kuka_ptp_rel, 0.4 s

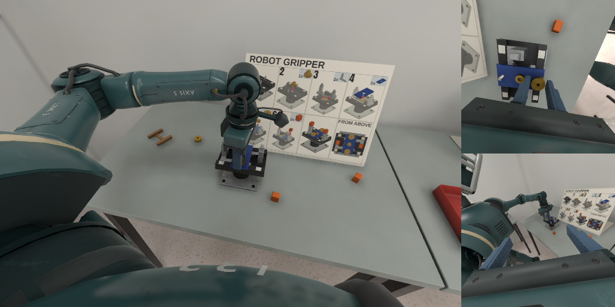R joints 1 54 48 119 -37 92 -32, 280 -302 363, 17 97 -19, 98 -18 -5, 110. L joints 78 54 -79 114 -96 94 -17, 416 220 103, 0 0 -100, -97 -24 0, 31. Torso joints 354. Base. Head 33 45. Camera 98 44 485, 60 38 -70, 54 -84 0

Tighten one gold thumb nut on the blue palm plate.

R: PTP_REL {A1 0.05, A2 0.09, A3 -0.01, A4 -0.01, A5 0.05, A6 -0.05, A7 0.06}
L: PTP_REL {A1 -1.71, A2 -0.17, A3 2.11, A4 -0.01, A5 -0.53, A6 0.95, A7 47.56}
